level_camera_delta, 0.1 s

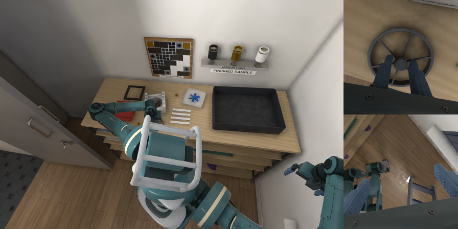R 484 772 144, 0 100 0, 75 0 -67, 110. L -191 1029 608, 0 100 0, 100 0 -1, 28. Base. Camera 1055, -6 84 55, 100 7 0

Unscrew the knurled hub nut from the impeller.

R500500500 L500496500500500500507 B500500500
